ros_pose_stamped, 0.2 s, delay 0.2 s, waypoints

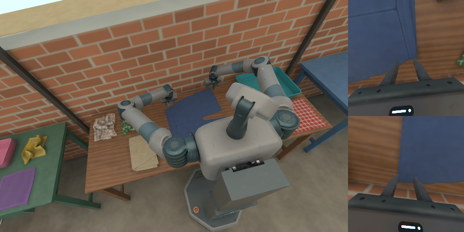R 762 -189 73, 22 0 -98, -1 100 0, 51. L 675 198 91, 23 0 -97, 0 100 0, 51. Base. Camera -196 235 1198, 56 -3 -83, -22 -97 -11
right_pose: {position: {x: 0.7618, y: -0.1891, z: 0.0733}, orientation: {x: -0.003, y: 0.994, z: 0.000, w: 0.110}}
right_gripper: {position: 0.0510}
left_pose: {position: {x: 0.6746, y: 0.1979, z: 0.0913}, orientation: {x: -0.002, y: 0.993, z: 0.000, w: 0.116}}
left_gripper: {position: 0.0510}
base: {forward: 0.0000, left: 0.0000, turn_left: 0.000}

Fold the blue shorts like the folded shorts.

right_pose: {position: {x: 0.8168, y: -0.1873, z: 0.0466}, orientation: {x: -0.003, y: 0.992, z: -0.003, w: 0.129}}
right_gripper: {position: 0.0480}
left_pose: {position: {x: 0.6972, y: 0.2199, z: 0.0531}, orientation: {x: -0.002, y: 0.992, z: -0.001, w: 0.128}}
left_gripper: {position: 0.0480}
base: {forward: 0.0005, left: 0.0005, turn_left: 0.000}
